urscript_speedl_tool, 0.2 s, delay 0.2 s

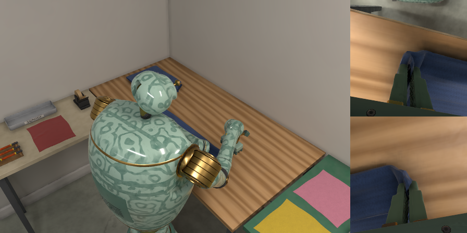R 267 1185 1103, 1 100 5, 62 3 -79, 4. L 103 1183 974, 4 100 7, -63 -3 78, 6. Base. Camera 1245, -1 64 77, 100 2 0

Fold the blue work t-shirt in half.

speedl(in_tool([0.000, -0.061, -0.075, -0.08, 0.04, -0.04]), a=5) # right
rq_move(255) # right
speedl(in_tool([-0.004, 0.061, -0.077, 0.07, 0.01, 0.00]), a=5) # left
rq_move(242) # left
set_base([0.000, 0.000, 0.00])
